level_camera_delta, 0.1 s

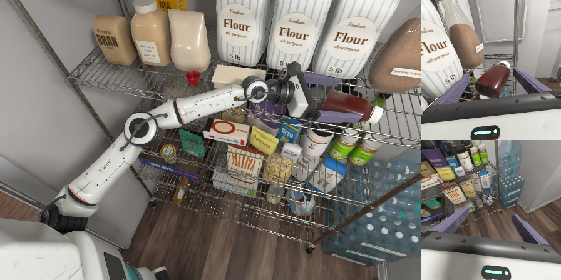R 184 692 -116, 42 66 63, 67 24 -70, 128. L 344 462 453, 97 22 4, 4 0 -100, 128. Camera 1782, -4 81 58, 100 5 0

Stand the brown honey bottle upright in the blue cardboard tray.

R500500500 L512508497500500500500
